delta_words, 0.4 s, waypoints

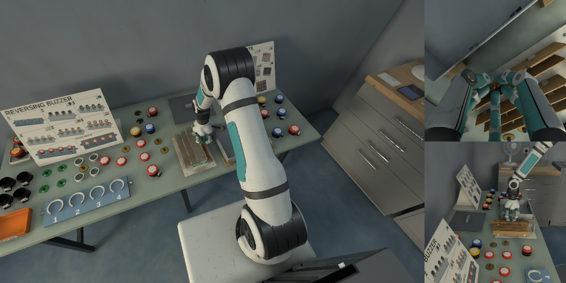R -43 841 610, 0 100 0, -93 0 -37, 22, tips 0 -19 147, 17 -6 146, 11 15 146, -11 15 147, -18 -6 146. Base. Camera 1687, 0 82 58, 100 0 0

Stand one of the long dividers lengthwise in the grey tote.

R down 9 tipaway 0 close 1t500500499i500500500m500500500r500500500l499500500
